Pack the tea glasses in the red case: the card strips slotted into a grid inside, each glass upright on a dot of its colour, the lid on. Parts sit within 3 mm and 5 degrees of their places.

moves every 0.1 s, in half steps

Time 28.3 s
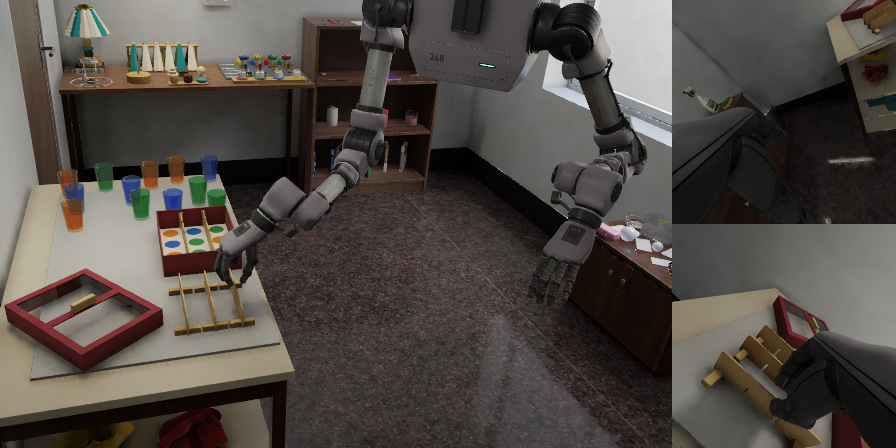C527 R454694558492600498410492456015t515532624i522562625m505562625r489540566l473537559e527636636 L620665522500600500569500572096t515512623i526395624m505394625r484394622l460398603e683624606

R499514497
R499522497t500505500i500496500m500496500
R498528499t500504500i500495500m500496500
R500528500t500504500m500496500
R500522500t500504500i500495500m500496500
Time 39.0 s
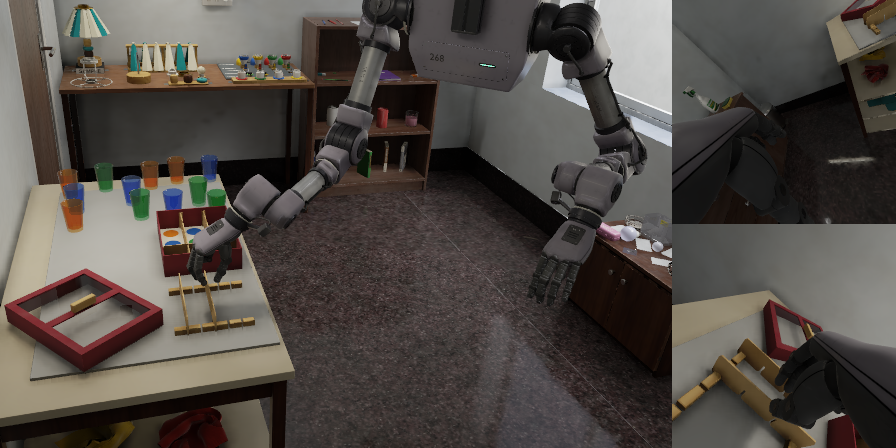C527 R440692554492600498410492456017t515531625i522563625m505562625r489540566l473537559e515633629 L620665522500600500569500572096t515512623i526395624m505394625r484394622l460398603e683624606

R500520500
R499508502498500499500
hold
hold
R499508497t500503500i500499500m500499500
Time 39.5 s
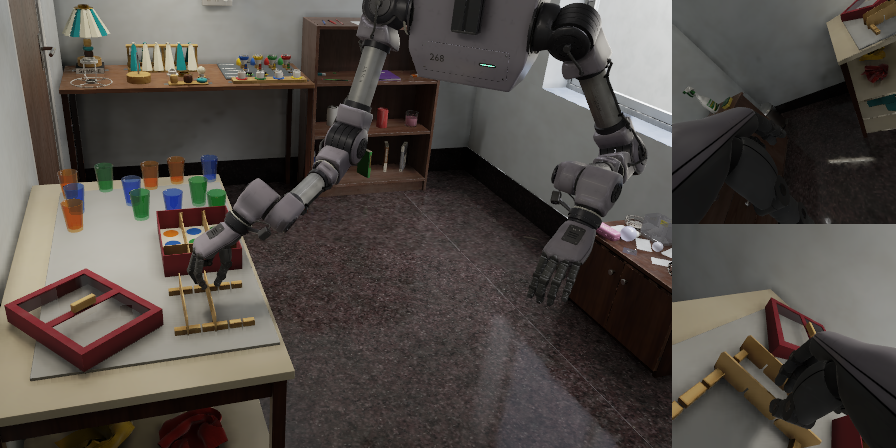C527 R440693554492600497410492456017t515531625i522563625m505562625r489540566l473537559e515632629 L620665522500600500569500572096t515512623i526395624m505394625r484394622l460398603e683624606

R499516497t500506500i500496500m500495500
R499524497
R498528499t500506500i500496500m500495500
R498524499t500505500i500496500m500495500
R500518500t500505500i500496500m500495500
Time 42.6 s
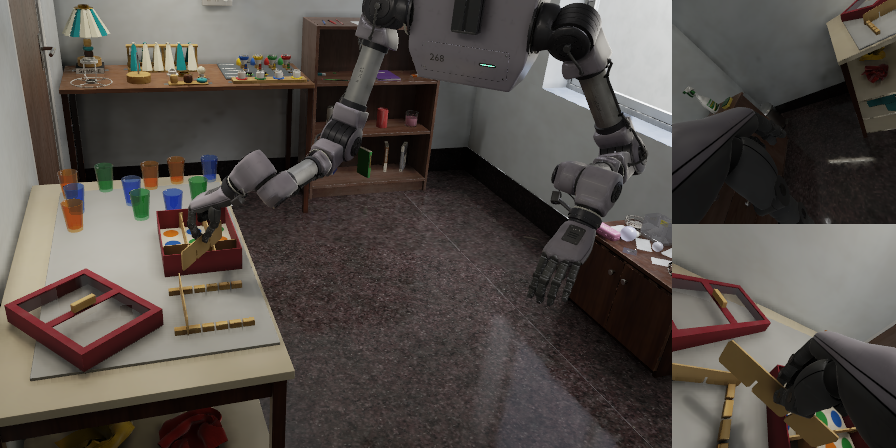C527 R431679582490600501403490521000t515543624i521556625m505553625r488543556l472540551e512634640 L620665522500600500569500572096t515512623i526395624m505394625r484394622l460398603e683624606

R484500554500538500500
R483500556499538502500
R485500556499538502500
R486500554500538500500
R484498554500538500500
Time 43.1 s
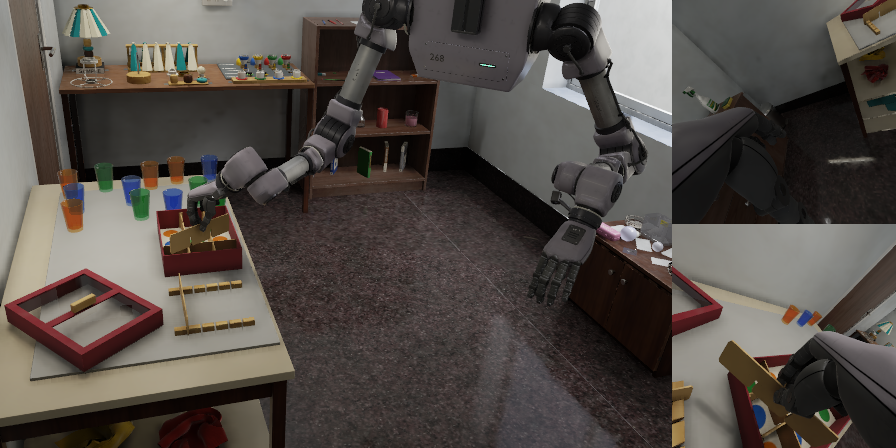C527 R427679596490599503416490553000t515543624i521556625m505553625r488543556l472540551e507633644 L620665522500600500569500572096t515512623i526395624m505394625r484394622l460398603e683624606

R482498553500538500500
R483500556500538500500
R484500554500536500500
R484498554499536502500
R484500554499538502500
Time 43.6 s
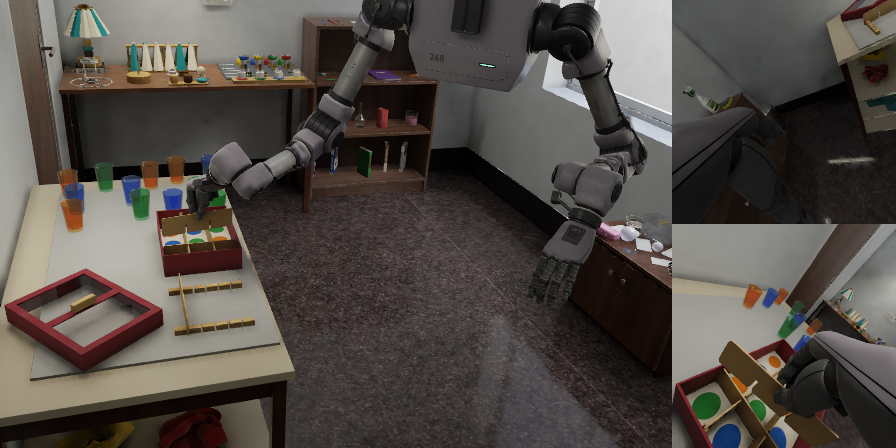C527 R423679610491599505438490578000t515543624i521556625m505553625r488543556l472540551e500631647 L620665522500600500569500572096t515512623i526395624m505394625r484394622l460398603e683624606

R483504556500536500500
R484506554500528500500
R487510544500518500500
R493512532
R497508514
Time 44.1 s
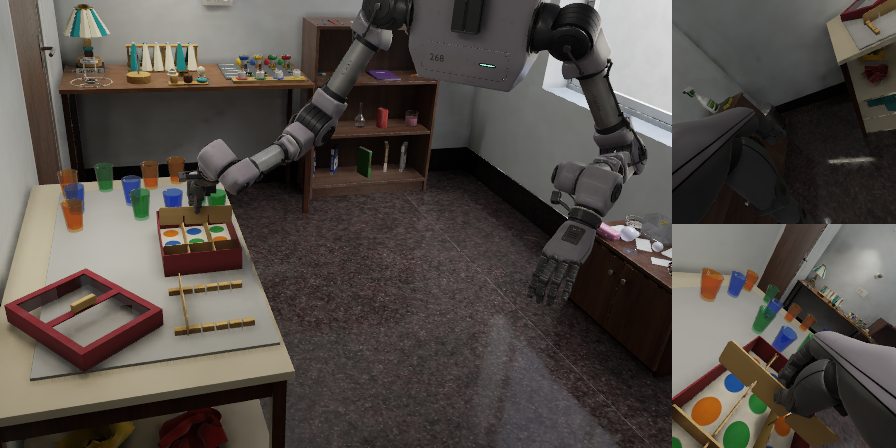C527 R420681623492599507456491589000t515543624i521556625m505553625r488543556l472540551e495628652 L620665522500600500569500572096t515512623i526395624m505394625r484394622l460398603e683624606

hold
hold
R500508500504500501500
R501516498506502502500
R501520498
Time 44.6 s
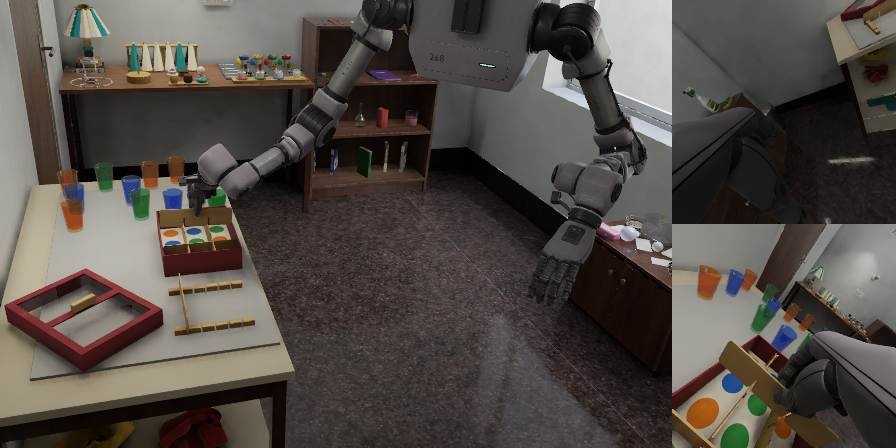C527 R420683623491599509457488590000t515543624i521556625m505553625r488543556l472540551e496629651 L620665522500600500569500572096t515512623i526395624m505394625r484394622l460398603e683624606

R499516497499500502500
R500512500
R502510501
R504506501
R502506501501500498500
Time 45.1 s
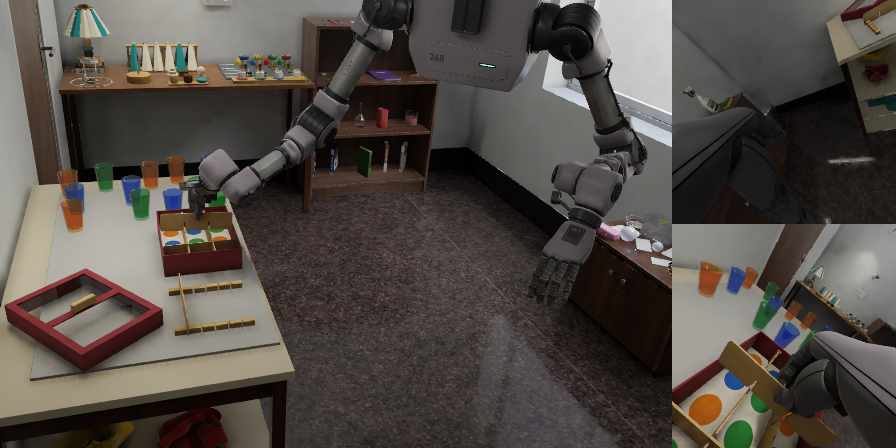C527 R420686623491599509457488589000t515543624i521556625m505553625r488543556l472540551e496629650 L620665522500600500569500572096t515512623i526395624m505394625r484394622l460398603e683624606

R500506500502500494500
R498508499503500492500t506534481
R498510499503500492500
R498514499502500494500
R500520500
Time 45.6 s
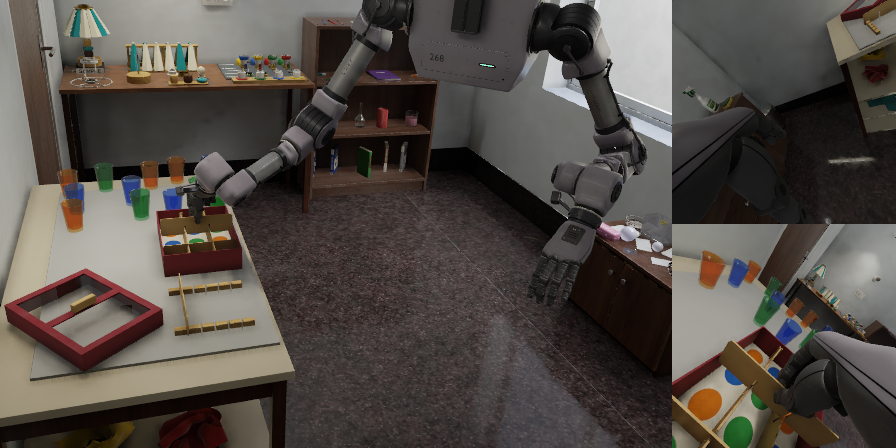C527 R420689623496599511456489589000t515543624i521556625m505553625r488543556l472540551e495628647 L620665522500600500569500572096t515512623i526395624m505394625r484394622l460398603e683624606

R500524500
R500526500
R501526498
R501526498
R500526500
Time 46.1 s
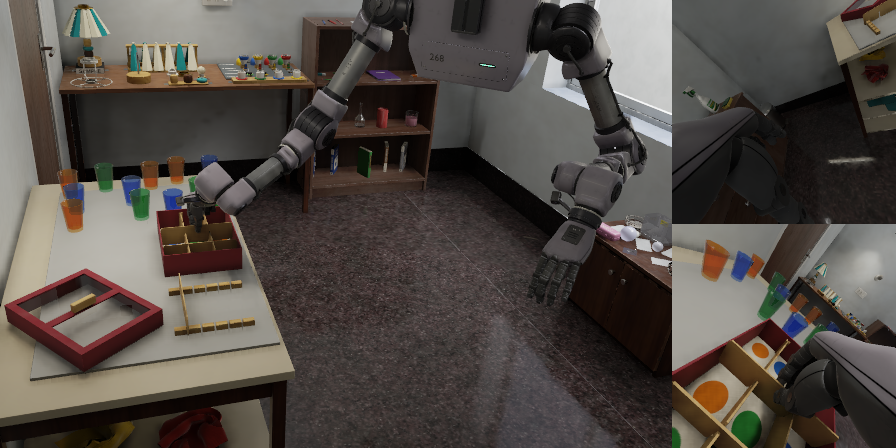C527 R420696623497599511456489589000t515543624i521556625m505553625r488543556l472540551e495628643 L620665522500600500569500572096t515512623i526395624m505394625r484394622l460398603e683624606

R501526503
R500522500
R500514500
hold
hold
hold
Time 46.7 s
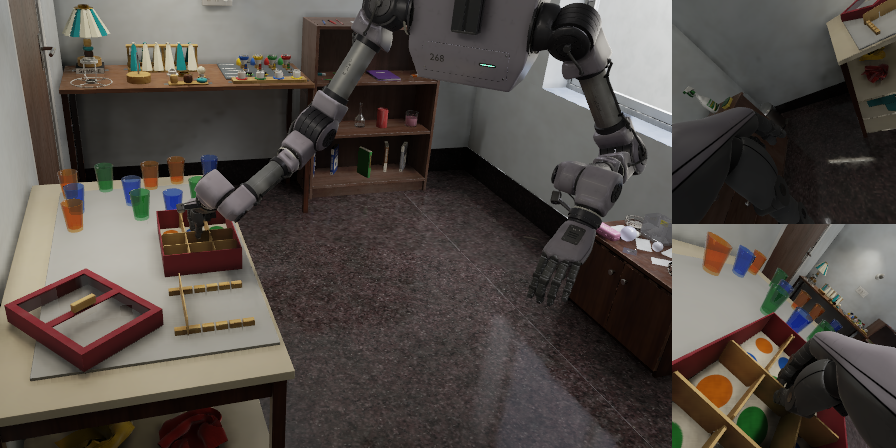C527 R420699623496599510456489589000t515543624i521556625m505553625r488543556l472540551e496628641 L620665522500600500569500572096t515512623i526395624m505394625r484394622l460398603e683624606

R500502500t503518493i499490496m500490495
Rt500499500i500499500m500499500
Ri500501500m500501500
hold
Rt500501500i500501500m500501500
R500498500t500500499i500501500m500501500
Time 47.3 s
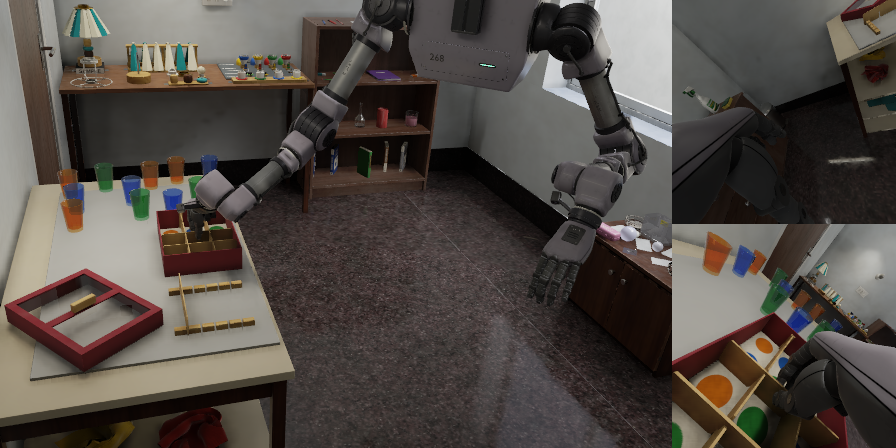C527 R419699623496599511456489589001t515540624i521557625m505555625r488543556l472540551e496628641 L620665522500600500569500572096t515512623i526395624m505394625r484394622l460398603e683624606

R500488500t500495500i500505500m500505500
R500472500t500490499i501509499m500509499r500498505l500499504
R500444494500496500500t500491500i501507500m500507500r500497506
R501428484500490500500t500495500i500503500m500503500r500497507l500499504
R503444465501478498500i500499501r500499505l500499505
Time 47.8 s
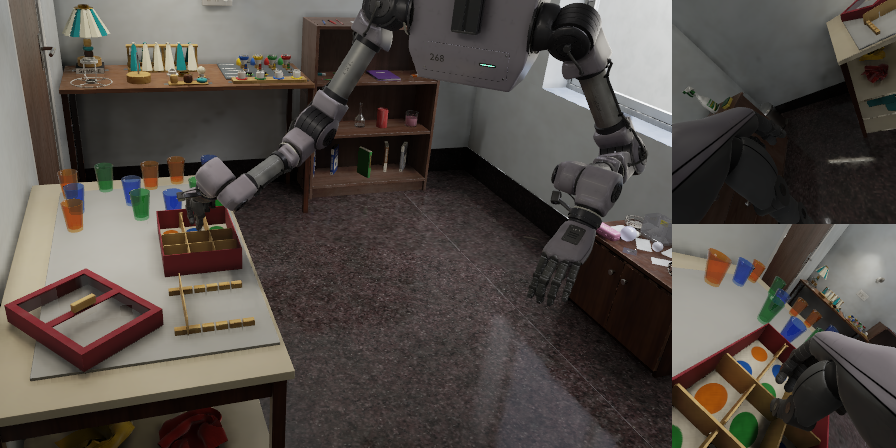C527 R420689622496599510453489588018t515531624i522566625m505563625r489540562l473539554e496628646 L620665522500600500569500572096t515512623i526395624m505394625r484394622l460398603e683624606

R504468444501466498500i500497500r500500504
R507490435501460498500l500499504
R506498434500462500500
R505502436500460500500
R505500436498460499500
